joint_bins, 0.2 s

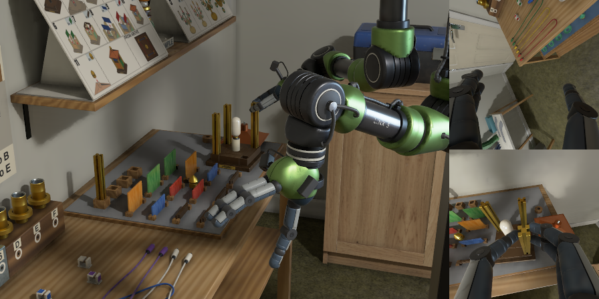R joints 77 -13 97 63 -91 16, 340 -525 172, 71 -39 -58, -47 -88 2, 13, tips 0 -15 145, 12 16 146, -12 16 146. L joints 29 -7 121 1 -109 -5, 461 419 272, 65 29 -71, -65 -29 -71, 126, tips 0 75 145, 12 -74 147, -12 -74 147. Torso joints 749. Base. Camera 558 1346 790, -6 -93 -37, -100 7 0

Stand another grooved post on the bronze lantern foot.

128 129 122 128 130 123 0 128 128 128 128 128 128 128 128 128 128 128 128 128 128 128 255 128 128 128 128 128 128 128 128 128 128 128 128 128
